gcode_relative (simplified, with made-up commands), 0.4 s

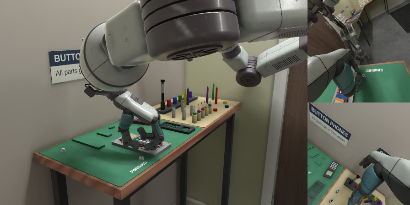R 711 -82 1058, 0 0 -100, 100 0 0, 119, tips 21 -14 152, 30 130 154, 6 130 155. L 620 318 828, 0 0 -100, 93 38 0, 3, tips 24 -41 134, 26 -75 136, 9 -54 93. Camera 254 901 1146, 47 -84 -25, -87 -49 -1

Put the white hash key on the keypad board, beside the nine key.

T1 G91 G1 X0.0 Y0.2 Z0.0
T2 G91 G1 X-3.6 Y8.7 Z-11.4 A0.0 B0.0 C0.0 S3.3
